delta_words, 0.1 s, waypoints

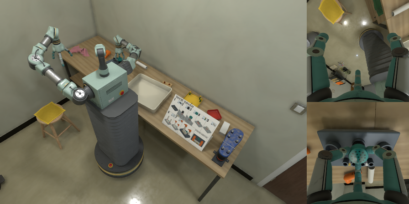R -311 1309 1778, 0 100 0, 21 0 -98, 41, tips 0 -28 146, 26 15 146, -24 15 146. L -709 1004 1326, 0 100 0, 65 0 76, 142, tips 0 82 147, 71 -41 147, -71 -41 147. Base. Camera 1429, 4 75 66, 100 -5 0

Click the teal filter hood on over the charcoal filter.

R down 13 near 1 close 14t500529486i465477476m534481477 L near 1 tipaway 0 B501500500
